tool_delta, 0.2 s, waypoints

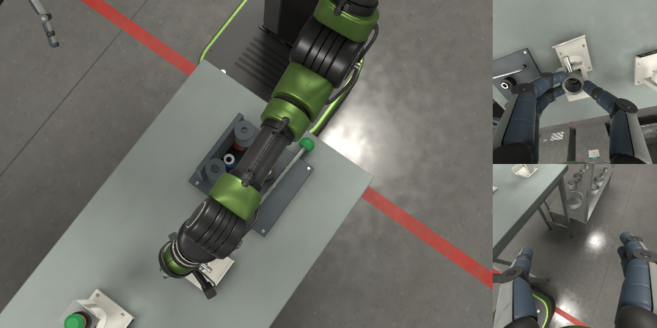R -477 1168 527, -12 61 -78, -99 -2 14, 126, tips 0 -75 146, 12 74 147, -12 74 147. L -101 1148 62, 3 100 0, -86 3 -51, 22, tips 0 19 144, 12 -20 146, -12 -20 146. Base. Camera 1309, 0 98 21, 100 0 0

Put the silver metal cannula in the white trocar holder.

R501500501 L500500501499500501486t500491497i500509497m500508497 B500501500
